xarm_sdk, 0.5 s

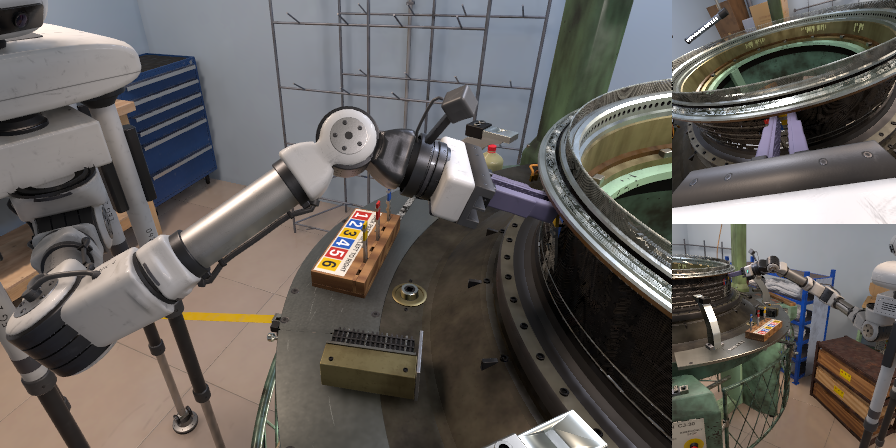R 910 312 1326, 78 55 -30, 58 -81 1, 11. Base. Camera 1046 -135 1575, -60 59 -53, 72 70 -4
arm.set_servo_cartesian([910.0, 311.6, 1326.3, 179.0, -72.4, 36.6])
arm.set_gripper_position(88)
base.move(0.0, 0.0, 0.0)

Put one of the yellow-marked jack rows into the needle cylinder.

arm.set_servo_cartesian([915.8, 316.8, 1320.0, 179.0, -70.5, 36.2])
arm.set_gripper_position(3)
base.move(-0.1, 0.2, 0.0)
